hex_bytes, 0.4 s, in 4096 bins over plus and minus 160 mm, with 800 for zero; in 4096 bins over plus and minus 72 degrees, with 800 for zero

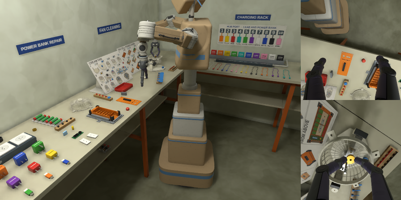R 32 595 2221, 0 100 0, 100 0 -2, 17, tips 0 -17 145, 0 16 146. L -63 538 1356, -1 100 0, -19 0 -98, 126, tips 0 75 146, 0 -74 147. Base. Camera 1587, -2 46 89, 100 4 0

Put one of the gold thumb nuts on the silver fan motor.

89480184180680980DFC3800800800800800800800800800800800800000800800800800800800800800800
